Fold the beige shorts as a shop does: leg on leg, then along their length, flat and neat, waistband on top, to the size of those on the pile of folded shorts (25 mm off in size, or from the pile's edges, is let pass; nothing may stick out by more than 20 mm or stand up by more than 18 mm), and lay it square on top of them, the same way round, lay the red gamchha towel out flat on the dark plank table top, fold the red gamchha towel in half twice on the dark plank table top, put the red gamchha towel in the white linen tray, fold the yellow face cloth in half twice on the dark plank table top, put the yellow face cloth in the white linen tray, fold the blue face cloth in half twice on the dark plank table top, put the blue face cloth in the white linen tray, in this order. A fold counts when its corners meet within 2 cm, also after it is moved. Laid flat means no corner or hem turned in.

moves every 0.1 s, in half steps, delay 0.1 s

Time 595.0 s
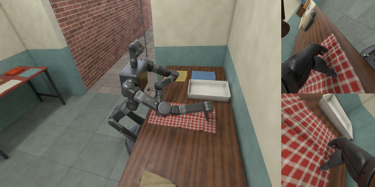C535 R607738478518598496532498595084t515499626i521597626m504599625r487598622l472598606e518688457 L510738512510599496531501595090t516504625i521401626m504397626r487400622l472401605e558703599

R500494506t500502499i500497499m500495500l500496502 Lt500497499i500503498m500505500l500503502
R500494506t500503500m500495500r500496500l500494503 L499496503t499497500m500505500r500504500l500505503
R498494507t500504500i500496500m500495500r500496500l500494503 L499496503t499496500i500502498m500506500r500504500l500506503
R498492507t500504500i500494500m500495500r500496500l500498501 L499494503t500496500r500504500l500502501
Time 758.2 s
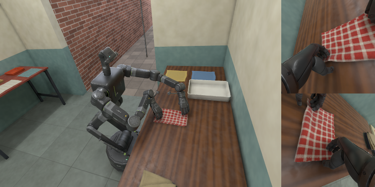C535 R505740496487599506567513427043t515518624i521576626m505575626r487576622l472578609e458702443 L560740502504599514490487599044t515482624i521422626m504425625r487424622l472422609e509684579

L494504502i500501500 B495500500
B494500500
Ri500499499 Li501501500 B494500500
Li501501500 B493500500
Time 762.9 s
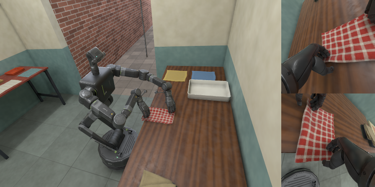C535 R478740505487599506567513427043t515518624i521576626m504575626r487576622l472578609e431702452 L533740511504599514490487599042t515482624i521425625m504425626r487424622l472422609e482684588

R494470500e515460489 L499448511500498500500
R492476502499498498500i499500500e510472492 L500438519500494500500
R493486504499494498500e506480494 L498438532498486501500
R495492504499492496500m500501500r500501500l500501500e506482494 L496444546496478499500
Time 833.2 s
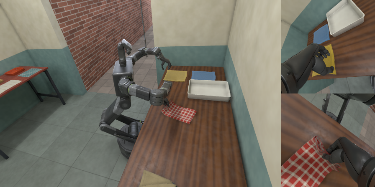C535 R531735520541589480420546539000t521537626i521552626m503546625r488544619l473549609e506658456 L543695628492600504400492505043t515482624i521424626m504424626r487424622l472422609e483664693

R494504502504506506500
R494506504506506508500
R492506504506508510500
R492504504506508510500
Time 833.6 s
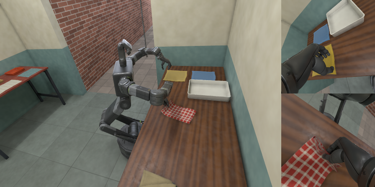C535 R530736521537591481420541543000t522537626i521552626m503546625r488544619l473549609e506658456 L543695628492600504400492505043t515482624i521424626m504424626r487424622l472422609e483664693

R492504502506506510500
R492504502508506510500
R494504502508504512500
R494504504508504512500
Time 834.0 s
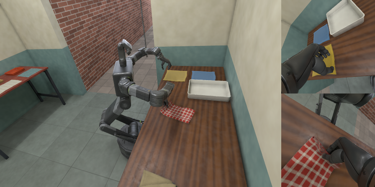C535 R529737522529594483419533549000t522536626i521552626m503546625r488544619l473549609e506660455 L543695628492600504400492505043t515482624i521424626m504424626r487424622l472422609e483664693

R494502504506502510500
R494502504506502510500t499539480
R494502502506502510500t497531486i499482492m502495497r500503501l499502501
R494502502508500512500t495517495i500492497m501500499r500506502l499504501
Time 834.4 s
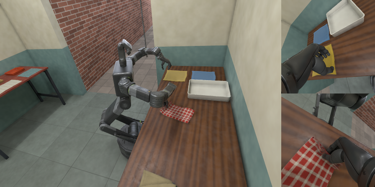C535 R528738523521597487418525551000t522536626i521552626m503546625r488544619l473549609e506662455 L543695628492600504400492505043t515482624i521424626m504424626r487424622l472422609e483664693

R494500502508500512500t494501498i501505499m501510500r500508501l499509500
R494500502508500510500t493505499i502499499m501505500r499506501l500504500
R494500502508500510500t493499499i501505499m501509500r499509501l500505500
R492500502508500512500t495500499i500502499m501505500r500506501l501503500
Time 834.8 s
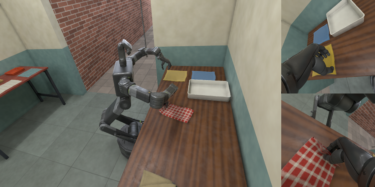C535 R527739523514599492416516552003t517537625i521556626m504554626r488553621l472556609e506664455 L543695628492600504400492505043t515482624i521424626m504424626r487424622l472422609e483664693

R490500504508500512500t496494498i500508498m501510499r500509500l500508500
R490500506508500510500t498497499i500503499m500502500r500502500l500503500
R490498508508500510500t500493500i500506500m500504500r500506500l500507500
R488498506506500510500t502495501m499502500r500505500
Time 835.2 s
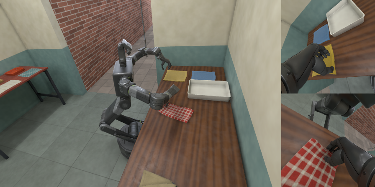C535 R525739524506600497415506553014t512533624i521562624m504562625r487560622l472562609e506666455 L543695628492600504400492505043t515482624i521424626m504424626r487424622l472422609e483664693

R486498507504500508500t502492501i500507501m500507500r500508500l500508500e502498502
R482500509504500506500t502497500i500502500m500503500r500503500l500503500
R475498513t501495500i500504500m500505500r500505500l500505500
R469500517t500498500i500502500m500502500r500502500l500502500
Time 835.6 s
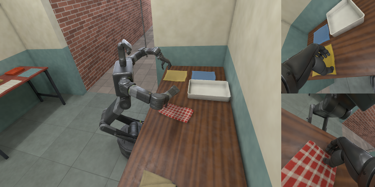C535 R522739526500600500415500553026t515526624i521567625m504567625r487568622l472569609e506666455 L543695628492600504400492505043t515482624i521424626m504424626r487424622l472422609e483664693

R471498517t500496500i500504500m500504500r500504500l500504500
R473496515
R477488513t500497500i500503500r500503500l500503500
R482478509t500498500m500502500r500502500l500503500
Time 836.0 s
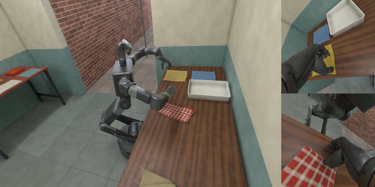C535 R516739529500600500415500553034t515522624i521571625m504572625r487572622l472574609e506667455 L543695628492600504400492505043t515482624i521424626m504424626r487424622l472422609e483664693

R486466507l500502500
R488460506t500499500i500501500r500501500
R492462504t500499500m500501500
R496468500e498480498
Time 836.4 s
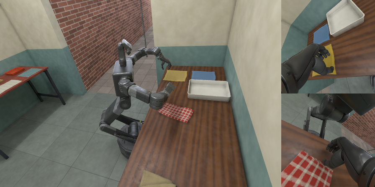C535 R514733531500600500415500553038t515521624i521573625m504573625r487574622l472576609e505665455 L543695628492600504400492505043t515482624i521424626m504424626r487424622l472422609e483664693

R498480500
hold
hold
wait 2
R500492496500506500500
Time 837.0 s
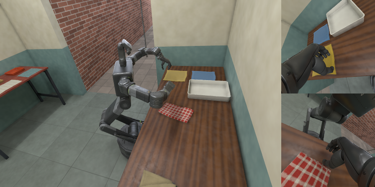C535 R514730531500600500415500553038t515520624i521573625m504574625r487574622l472576609e505662454 L543695628492600504400492505043t515482624i521424626m504424626r487424622l472422609e483664693

R504486494498512498500
R510480492498522498500
R514476491498528496500r500501500l500501500
R518474491498532496500
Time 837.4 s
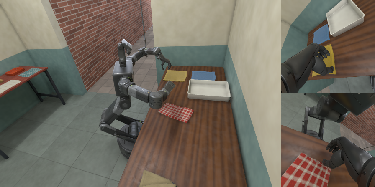C535 R515728530501600499419501559038t515520624i521573625m504574625r487574622l472576609e504661453 L543695628492600504400492505043t515482624i521424626m504424626r487424622l472422609e483664693

R518472491496532496500
R518474491496532498500
R518476491498532498500t500499500i500501500m500501500
R518478491498532498500
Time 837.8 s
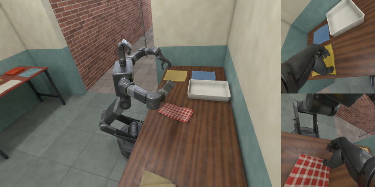C535 R519723528503600497434504575039t515520624i521573625m504574625r487575622l472577609e499659449 L543695628492600504400492505043t515482624i521424626m504424626r487424622l472422609e483664693

R518478493498532498500e481484485
R520478493498532498500
R520480493498532498500r500501500l500501500
R520482493498530498500
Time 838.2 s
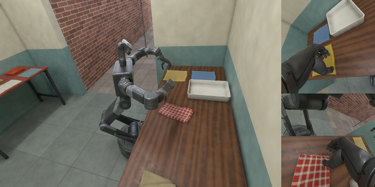C535 R523719527503600495452506588040t514520624i522574625m504575625r487575622l472577609e495657446 L543694628492600504400492505043t515482624i521424626m504424626r487424622l472422609e483664693

R520484493498530500500
R522484493498532500500
R524484493498532500500
R526482493498532500500
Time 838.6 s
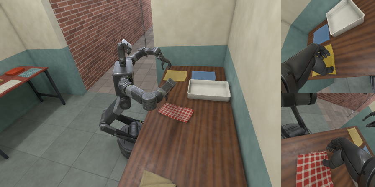C535 R527716525501600493472507596040t514519624i522574625m504575625r487576622l472577609e493656444 L543695628492600504400492505043t515482624i521424626m504424626r487424622l472422609e483664693

R526484493498532500500t501499500i499501500m500501500e492488496
R526484495500532498500e492484498
R526486495498532498500t500499500
R524486497498532500500
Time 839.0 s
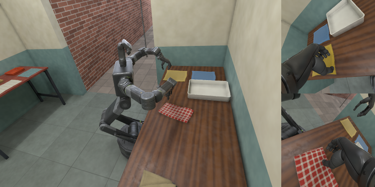C535 R533713524500600492494508599041t515519624i521575625m504575625r487576622l472577609e491654443 L543695628492600504400492505043t515482624i521424626m504424626r487424622l472422609e483664693

R524488497498532500500t500499500r500501500l500501500
R524488497500532500500
R524490497498532500500
R522492497498532500500
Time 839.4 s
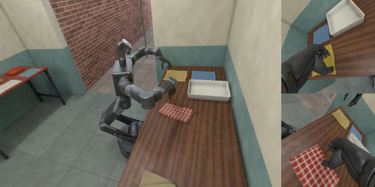C535 R538711523498600491516509598042t515518624i521575625m504576625r487576622l472578609e491652443 L543695628492600504400492505043t515482624i521424626m504424626r487424622l472422609e483663693

R520492499498530500500
R516496499498530498500
R516496501498532498500
R516498503498532500500e504484506
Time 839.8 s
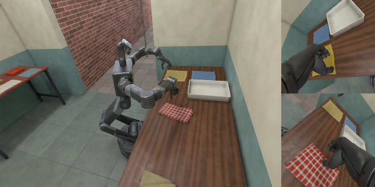C535 R542710523496599490536511593043t515518624i521575625m504576625r487576622l472578609e491651443 L543695628492600504400492505043t515482624i521424626m504424626r487424622l472422609e483663693

R514498503498532500500
R514498503498532500500
R514496503498532498500
R514498505498532498500
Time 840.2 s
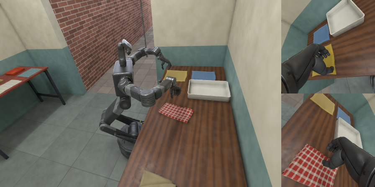C535 R546710523494599490556512582043t515518624i521575625m504576625r487576622l472578609e491648445 L543695628492600504400492505043t515482624i521424626m504424626r487424622l472422609e483664693

R512498504498532500500
R512498504496532500500
R514498507496532500500
R512498508496532498500
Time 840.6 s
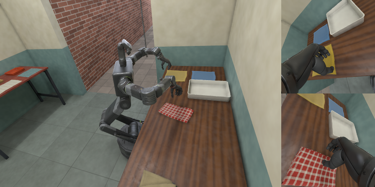C535 R549710524492599490572513568043t515518624i521575625m504576625r487576622l472578609e494646447 L543695628492600504400492505043t515482624i521424626m504424626r487424622l472422609e483664693

R510498506498532498500e515482519
R510498506498530498500
R510498508498530500500
R508498508496526500500
